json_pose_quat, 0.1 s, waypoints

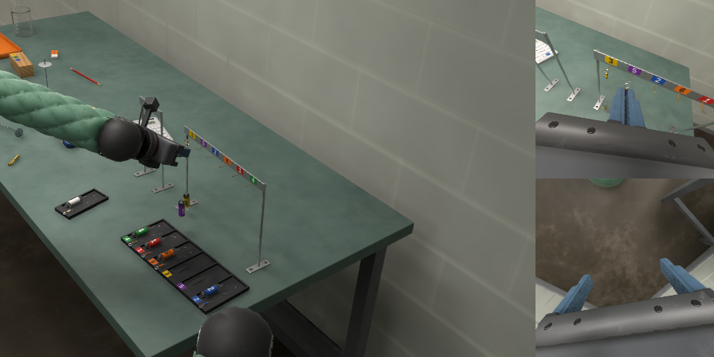R 640 23 214, 0 0 -100, 0 100 0, 110. L 493 785 220, 52 69 -50, 80 -60 0, 3. Camera 644 -521 998, 3 84 -54, 100 1 7
{"right": {"position": [0.640, 0.023, 0.214], "rotation": [0.001, 0.000, -1.000, 0.001], "gripper": 0.110}, "left": {"position": [0.493, 0.785, 0.220], "rotation": [0.224, -0.775, -0.386, -0.448], "gripper": 0.003}}

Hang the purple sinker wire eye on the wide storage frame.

{"right": {"position": [0.640, 0.023, 0.213], "rotation": [0.001, 0.000, -1.000, 0.000]}, "left": {"position": [0.497, 0.791, 0.217], "rotation": [0.198, -0.779, -0.309, -0.508], "gripper": 0.005}}
